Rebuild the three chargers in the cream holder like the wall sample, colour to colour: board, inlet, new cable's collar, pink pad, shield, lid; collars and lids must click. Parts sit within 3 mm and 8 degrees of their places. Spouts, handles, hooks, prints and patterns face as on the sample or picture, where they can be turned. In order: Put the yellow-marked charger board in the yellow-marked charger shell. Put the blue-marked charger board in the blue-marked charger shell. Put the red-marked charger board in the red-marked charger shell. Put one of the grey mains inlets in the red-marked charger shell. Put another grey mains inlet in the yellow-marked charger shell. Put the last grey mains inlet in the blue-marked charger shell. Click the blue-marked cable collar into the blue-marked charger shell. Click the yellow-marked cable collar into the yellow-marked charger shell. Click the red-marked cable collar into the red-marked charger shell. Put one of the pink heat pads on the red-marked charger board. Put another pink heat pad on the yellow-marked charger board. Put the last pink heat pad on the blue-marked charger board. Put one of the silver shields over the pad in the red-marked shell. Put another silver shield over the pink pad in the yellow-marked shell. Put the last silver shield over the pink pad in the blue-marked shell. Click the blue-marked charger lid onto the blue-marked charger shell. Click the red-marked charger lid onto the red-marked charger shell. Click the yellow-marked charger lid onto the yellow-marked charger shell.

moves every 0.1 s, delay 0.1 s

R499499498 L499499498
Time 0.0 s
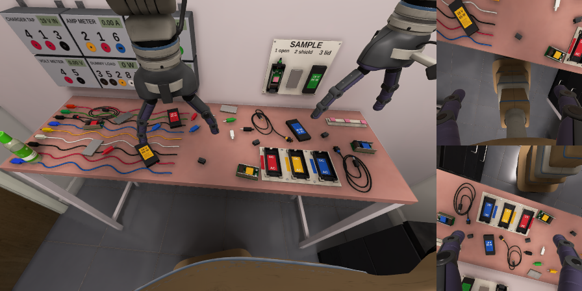C551 R570560324500600500402500481126t500426646i500574647e604484279 L480567311500600500598500519126t500575646i500426647e439490273 E490551

R500498498
R502497499501501500500
R507496499502502500500
R512496498502504501500
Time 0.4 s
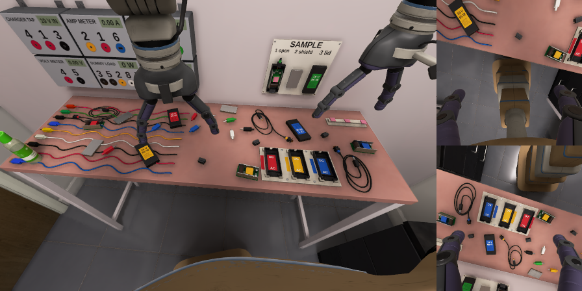C551 R571560324500600501402500482126t500426646i500574647e604484279 L480567311500600500598500519126t500575646i500426647e439490273 E490551

R517495498502506502500e510501489
R522495498503507502500e512500485
R526495496504507502500e516503482
R529496494504508503500e520506479
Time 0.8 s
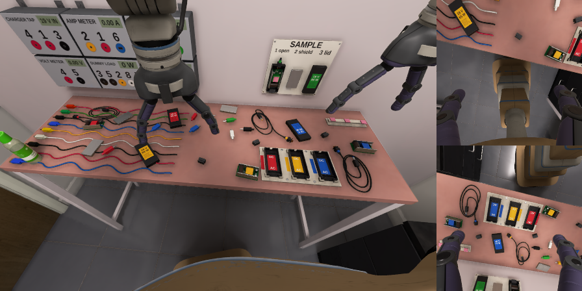C551 R579559324497600505400497490126t500426646i500574647e609484274 L480567311500600500598500519126t500575646i500426647e439490273 E490551

R531498492504510505500e522510478
R530502491503510506500e524513477
R529506489503509507500e525517476
R525510487502508508500e525521477
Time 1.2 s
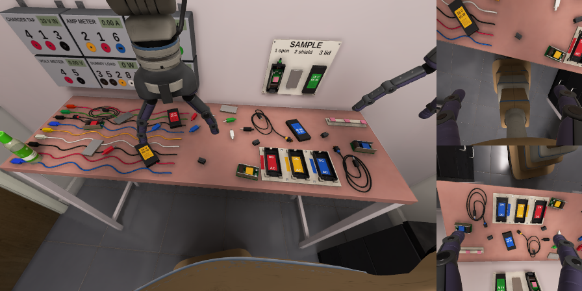C551 R592559322489599511401488504126t500426646i500574647e620489263 L480567311500600500598500519126t500575646i500426647e439490273 E490551

R521515486502508510500e525527478
R515520486501506511500e525532481
R506525487501504512500e523536486
R497528489500501512500e521539491
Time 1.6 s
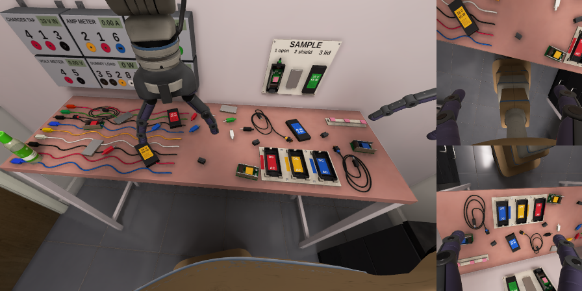C551 R600567317474595515405472513126t500426646i500574647e631501253 L480567312500600500598500519126t500575646i500426647e438490273 E490551

R488529491500498513500e517542499
R479529493500495513500e514543504
R470528495500491511500e511543512
R462526496500488510500e506541521
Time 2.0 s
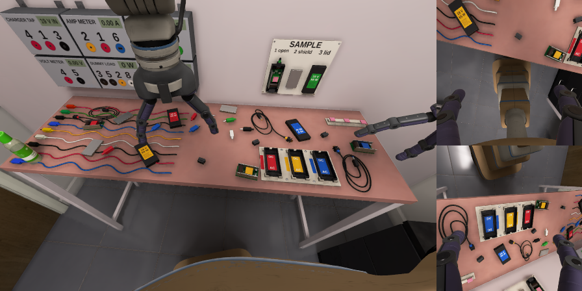C551 R594580314455588514412454509126t500426646i500574647e639519251 L480567312500600500598500519126t500575646i500426647e438490273 E490551

R457522497500486509500e501536527
R455518497501484507500e498530531
R455513496502482504500
R457509495503481501500
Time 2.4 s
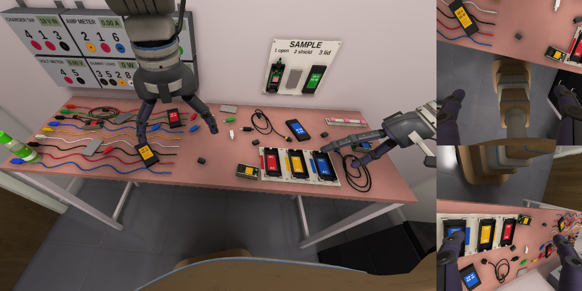C551 R575589313443582502418444489126t500426646i500574647e640534261 L480567312500600500598500519126t500575646i500426647e438490273 E490551

R461507494503480499500e487508538 Le502501500
R466505494504479497500e486499538
R473504494505480493500e484490537
R480504494506481491500e483483532
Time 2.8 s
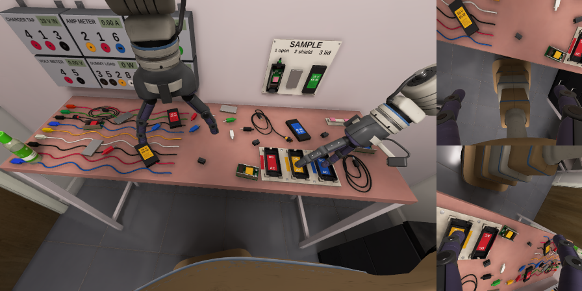C551 R560593310447584490424447462126t500426646i500574647e635538277 L480567311500600500598500519126t500575646i500426647e438490273 E490551

R488502495506483490500e482480527
R495501497507485488500e482476523
R501500499507486487500e481474520
R506499501507488487500e484473514
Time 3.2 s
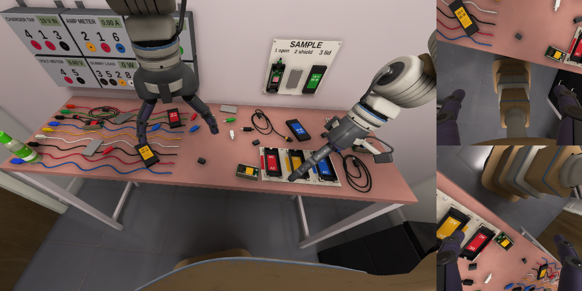C551 R556595309465593487429465439126t500426646i500574647e628530289 L480567311500600500598500519126t500575646i500426647e439490273 E490551

R509498502506490487500e484474511
R512496503506492487500e485473507
R513495504506494488500e487475504
R513494504505495490500e489478501
